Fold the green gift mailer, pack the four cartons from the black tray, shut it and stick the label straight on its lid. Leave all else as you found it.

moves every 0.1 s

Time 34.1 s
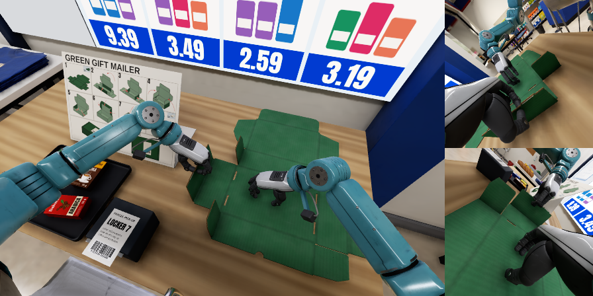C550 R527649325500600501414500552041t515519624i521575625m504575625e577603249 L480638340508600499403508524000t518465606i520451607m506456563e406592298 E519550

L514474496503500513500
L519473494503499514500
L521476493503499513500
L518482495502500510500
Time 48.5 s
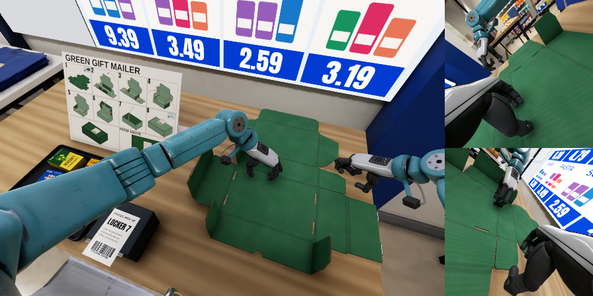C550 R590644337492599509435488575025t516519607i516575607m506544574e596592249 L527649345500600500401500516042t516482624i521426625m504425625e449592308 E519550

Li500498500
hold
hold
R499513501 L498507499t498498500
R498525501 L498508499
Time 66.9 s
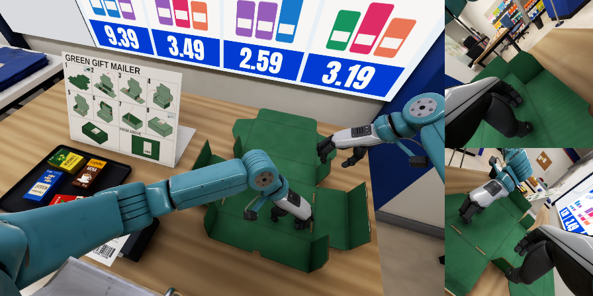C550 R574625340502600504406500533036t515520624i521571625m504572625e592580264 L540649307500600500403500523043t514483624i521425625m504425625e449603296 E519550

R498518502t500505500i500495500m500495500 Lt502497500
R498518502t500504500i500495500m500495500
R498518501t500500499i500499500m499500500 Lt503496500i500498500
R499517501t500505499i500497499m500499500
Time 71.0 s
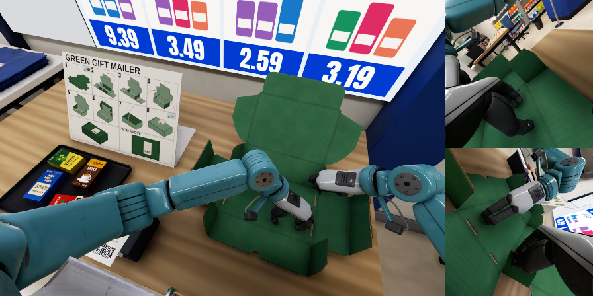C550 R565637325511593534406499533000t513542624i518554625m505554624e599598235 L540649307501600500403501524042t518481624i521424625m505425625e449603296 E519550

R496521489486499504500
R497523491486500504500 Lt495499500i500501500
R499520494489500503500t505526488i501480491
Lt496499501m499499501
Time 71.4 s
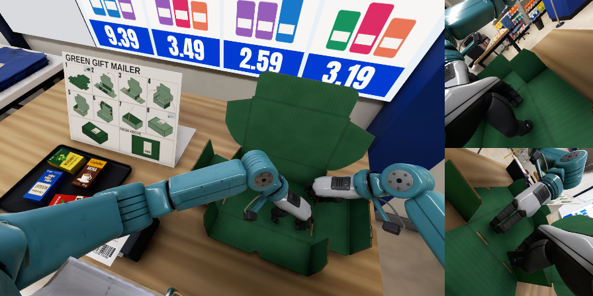C550 R563644321506598519406500533000t515542624i519555626m505553624e597598238 L540649307501600500403501523041t516481624i521424625m505425625e449603296 E519550

hold
Lt497500501i501502501m499498501
Rm500493497 Li501501500
R501508499498501500500 L497503502
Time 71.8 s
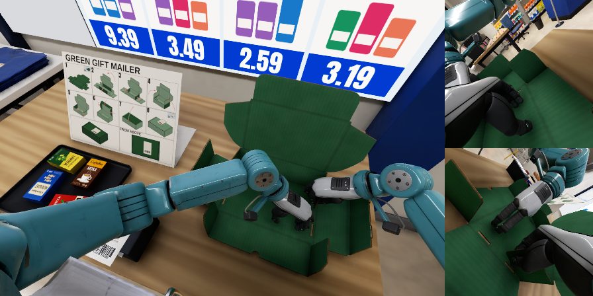C550 R563644321506598518406500533000t516542624i521555626m505553624e597598238 L540649307500600500403500523040t514480625i521425626m504425626e449603296 E519550

R502512496498503500500 L495491502t498501500
R503513495499503500500 L488476504
R503509497499502500500 L478464506t502501500m500501499
L470461507m501502499
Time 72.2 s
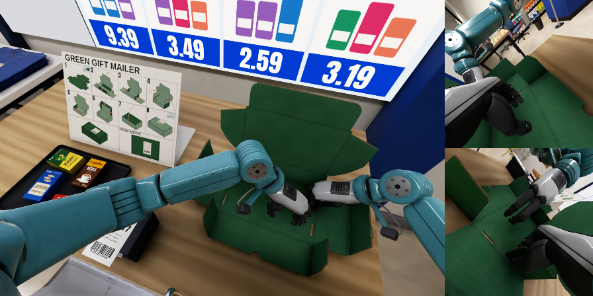C550 R564646319506598518407499536000t516542624i521554626m504554624e597599236 L535640308500600500403500523042t513481625i522425625m503423626e444602299 E519550

L468460508
L476469506
L489485503
hold
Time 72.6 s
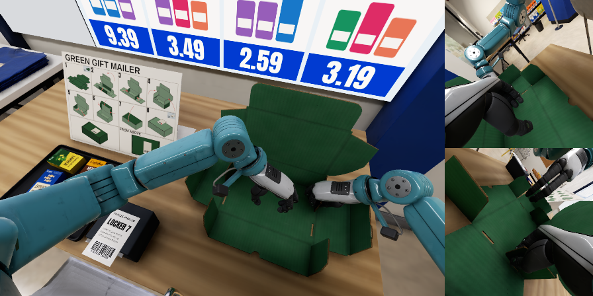C550 R564646319506598517407499536000t516542624i521554626m504554624e597599236 L525627310501600500403501523041t514481625i522425625m504425625e436598302 E519550

hold
hold
L481497500505502499500t501499500i499501500m500501500
L463493500510504497500
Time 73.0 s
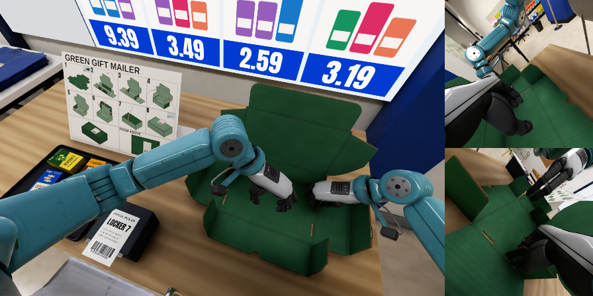C550 R563646319506598517407499536000t516542624i521554626m504554624e597599236 L522626310501600503403500524041t515481625i521425625m504425625e432598302 E519550

L455492499512504496500
L456493499512504496500
L456496500512505497500
R501505499 L456499500512505497500
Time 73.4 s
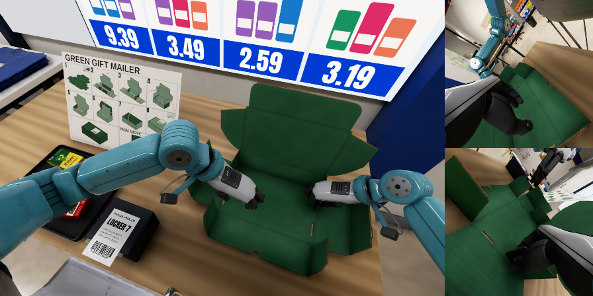C550 R564646319506598517407499536000t516542624i521554626m504554624e597599236 L503623310508597521405501531039t515481625i521426625m504426625e410595298 E519550

L458503500511504497500
L462505499510504497500
L475504500507503498500
Rm500493497 L489502500
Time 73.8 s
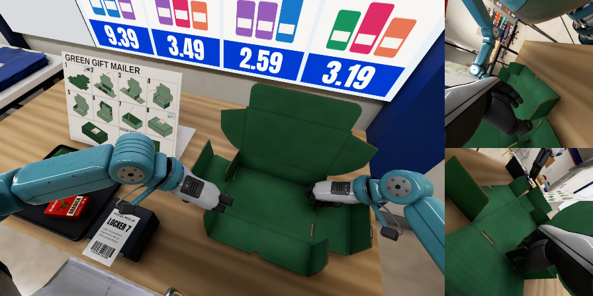C550 R564646319506598518407499536000t516542624i521554626m504554624e597599236 L488624311514593534407500536039t515481625i521426625m504426625e391586290 E519550

L497501500
L500501500500500500500
hold
hold
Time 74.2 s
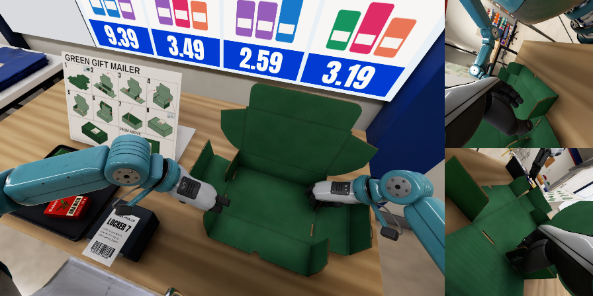C550 R564646319506598517407499536000t516542624i521554626m504554624e597599236 L487624311514593535407500537039t515481625i521426625m504426625e390585289 E519550

L501508500499500501500t500497500i500502500m500503500
L502514500498500501500t500494500i500504500m500505500
L503517500498500501500i500504500
L503517500498500501500t500495500i500504500m500505500
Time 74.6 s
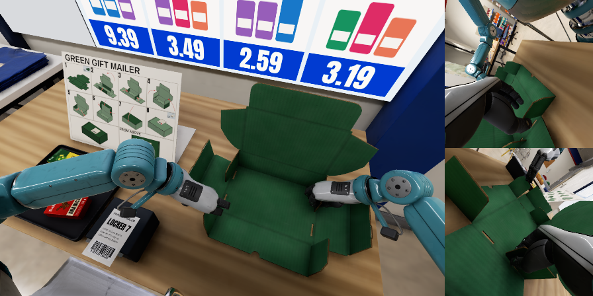C550 R564646319506598517407499536000t515542624i521554626m504554624e597599236 L487629310513593533407500537031t515476625i521430625m504430625e391587289 E519550

Rt502525488i498480490m500494498 L502517499497500501500t500495500i500504500m500505500
L502515499i500504500
L502509500t500496499i500502500m500501500
Ri496482491 L501504500t500492498i500504499m500502499
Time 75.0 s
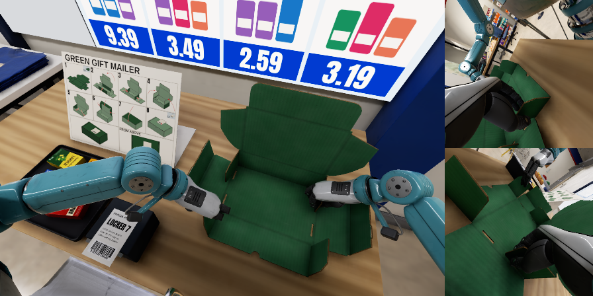C550 R564646319506598517407500537000t516542624i524553625m503554625e597599236 L488635310512594531407500537022t516471625i521434625m504435625e392590288 E519550

Lt499500500i501501500m500501500
hold
Rt502527487i494485493 Lt500504501
hold
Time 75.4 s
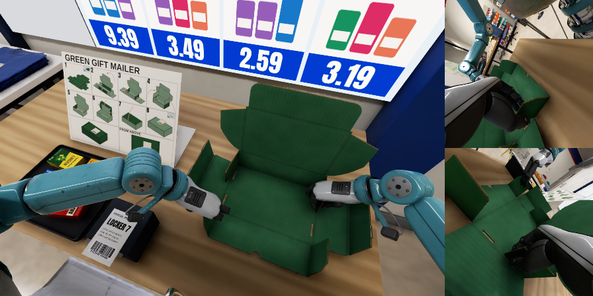C550 R564646319507598517407500537000t516541624i527552625m503553624e597599235 L488635310512594531407500537020t515470624i522435625m505435625e392590288 E519550

Lt500497500i500503500m500503500
Lt500494500i500504500m500505500
Li500504500
Ri493484492 Lt500495500i500505500m500505500
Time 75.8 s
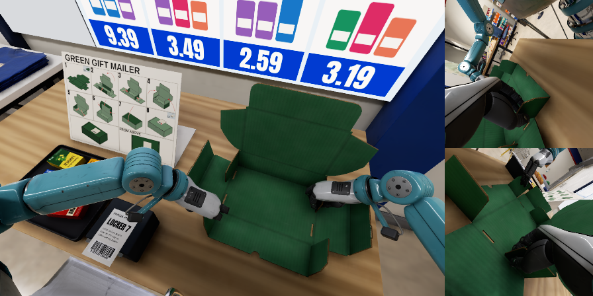C550 R564646319506598517407500537000t516541624i526553625m503554625e597599235 L488635310512594531407500537012t515466625i522439625m505440625e392590288 E519550

Lt500495500i500505500m500505500
Lt500495500i500505500m500505500
Lt500495500i500505500m500505500
Lt500495500i500505500m500505500
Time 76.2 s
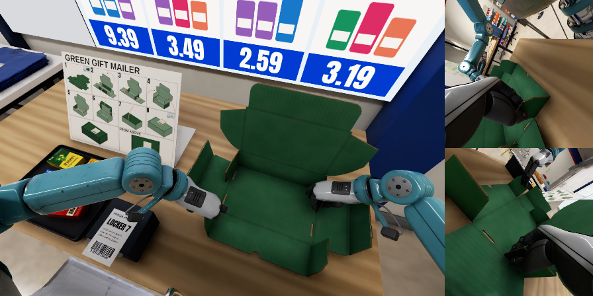C550 R564646319507598517407500537000t516541624i528552625m503553624e597599235 L488635310512594531407500537002t515461625i522444626m505445625e392590288 E519550

Rt503528487i492484492 Lt500499500m499500500
Lt501487495i499506497m500503498
Ri495481490 Lt502476490i498512494m500506496
Lt503470485i498517491m501509495
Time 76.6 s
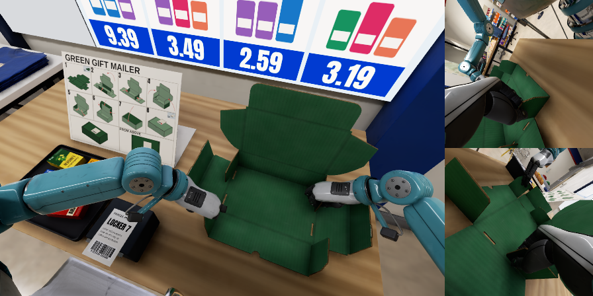C550 R564647319506598517407500537000t513542624i517554625m503554625e597599235 L488635310512594531407500537000t515459624i521446625m504446625e392590288 E519550

Lt503472486
Li499518492m501510495
hold
L501499502497500501500t503473487
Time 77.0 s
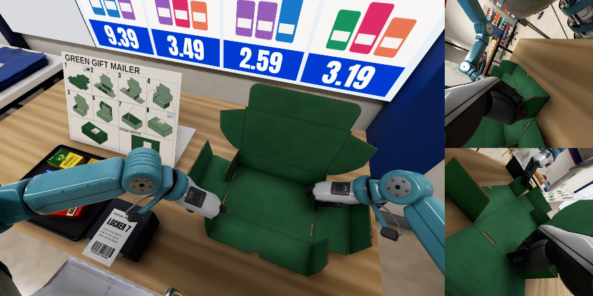C550 R564647319506598517407500537000t513542624i519554625m503554625e597599236 L488635310512594531407500537000t518459624i527447625m505447625e392590288 E519550

L502499505493500503500
L504499509488500505500i492516492m499507496
Rt507526488i501480490m501493497 L506499512484500507500
L507500514483501507500
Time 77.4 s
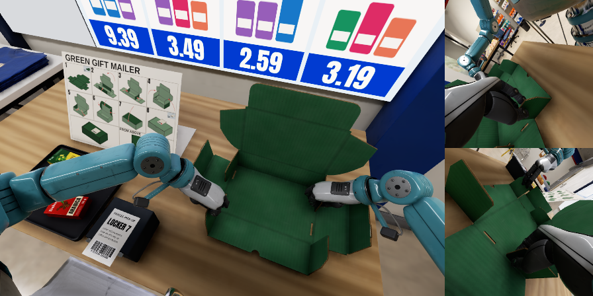C550 R564647319506598517407500537000t513542624i519554625m503554625e597599236 L490635313506599515407500536000t518460625i528448625m504448624e399590294 E519550

L507501515482501507500
L507503515481500508500
L508505517481500508500t500471486i491517492
L509507518485500506500
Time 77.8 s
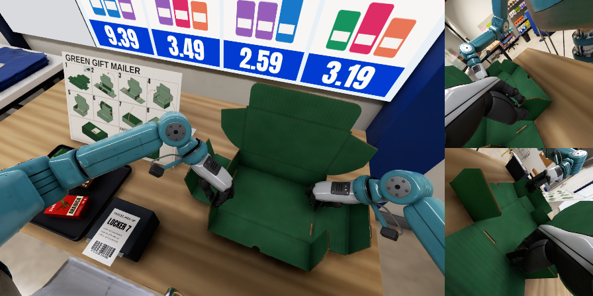C550 R564647319506598517407500537000t514542624i520554625m503554625e597599236 L492634318496599488407500537000t518459624i527448625m504447624e411591303 E519550

L510510519490500504500
L509514519497500502500
L508518518502500500500i495516492m501510496
L506521515505500499500
